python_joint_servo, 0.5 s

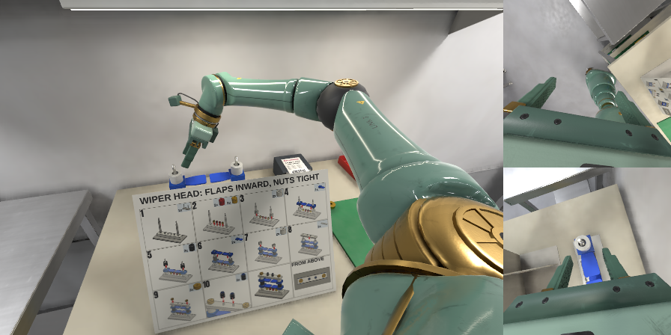R joints 103 56 -102 73 -85 74 -61, 596 -346 222, 31 40 -86, 78 -62 0, 56. L joints 145 52 -118 98 164 -123 84, 425 304 401, 0 0 -100, 0 -100 0, 110. Torso joints 394. Base. Head -49 35. Camera 106 -65 567, 54 -61 -58, -75 -66 0
right.servo_j([1.799, 0.972, -1.783, 1.274, -1.488, 1.283, -1.062])
right.gripper.move(0.056)
left.servo_j([2.526, 0.904, -2.059, 1.712, 2.854, -2.153, 1.470])
left.gripper.move(0.110)
torso.move(0.394)
base.move(0.000, 0.000, 0.000)
head.move(-0.850, 0.619)

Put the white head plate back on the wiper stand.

right.servo_j([1.894, 1.327, -1.787, 1.446, -1.609, 1.354, -0.968])
head.move(-0.848, 0.620)
